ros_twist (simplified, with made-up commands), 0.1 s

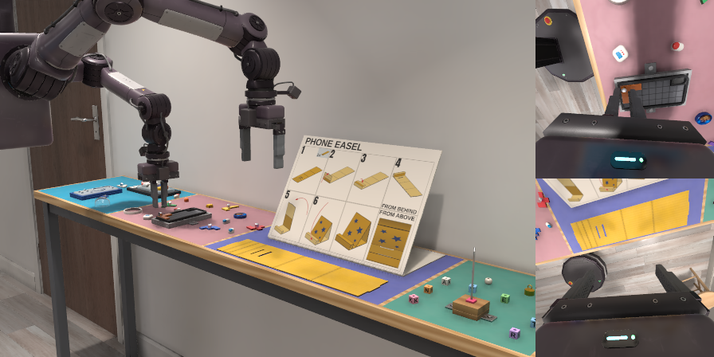R 446 -548 1059, 0 0 -100, 0 -100 0, 110. L 441 -43 862, 0 1 -100, 100 -8 0, 16. Base. Camera -321 -1596 1285, 59 78 -20, 80 -60 -1

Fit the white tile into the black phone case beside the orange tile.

right_twist: {linear: {x: -0.001, y: -0.004, z: -0.001}, angular: {x: 0.00, y: 0.00, z: 0.00}}
right_gripper: {position: 0.110}
left_twist: {linear: {x: 0.001, y: 0.182, z: 0.058}, angular: {x: 0.00, y: 0.00, z: 0.00}}
left_gripper: {position: 0.030}
cmd_vel: {linear: {x: 0.000, y: 0.000}, angular: {z: 0.00}}
